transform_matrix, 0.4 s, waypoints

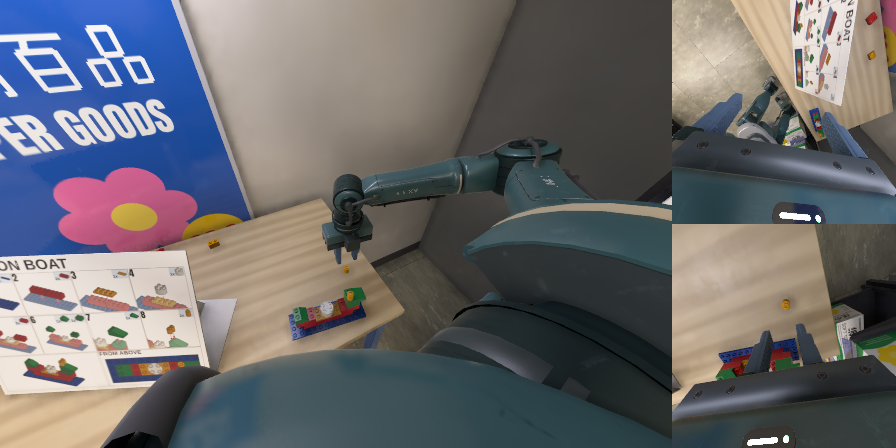R 387 -264 100, 0 -1 -100, -26 -97 1, 34. L 355 268 522, 0 1 -100, 65 -76 -1, 110. Base. Head -33 45. Camera 98 -44 580, 60 -39 -70, -54 -84 0
right matrix: 0.966 -0.257 -0.003 0.387 -0.257 -0.966 -0.014 -0.264 0.001 0.015 -1.000 0.100; gripper: 0.034
left matrix: 0.762 0.648 -0.004 0.355 0.648 -0.762 0.008 0.268 0.002 -0.009 -1.000 0.522; gripper: 0.110
base: 0.000 0.000 0.000
head: -0.572 0.780

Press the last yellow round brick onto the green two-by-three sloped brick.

right matrix: 0.966 -0.257 0.003 0.407 -0.257 -0.966 -0.017 -0.277 0.007 0.015 -1.000 0.050
left matrix: 0.762 0.648 -0.005 0.355 0.648 -0.762 0.008 0.268 0.002 -0.009 -1.000 0.522
head: -0.570 0.779
